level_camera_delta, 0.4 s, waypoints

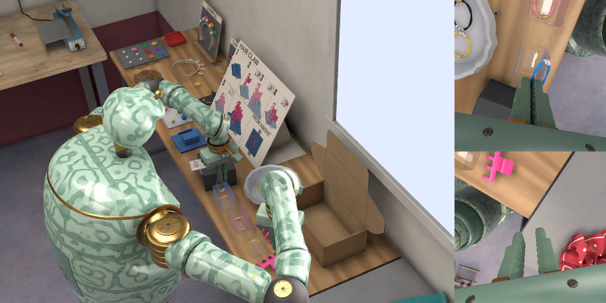R 42 1255 1116, -1 100 0, 93 1 -36, 16. L -119 1356 1503, 0 100 1, -89 0 -45, 3. Base. Camera 1479, -5 64 77, 100 8 0

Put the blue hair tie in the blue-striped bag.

R500500500 L499500499500505500501
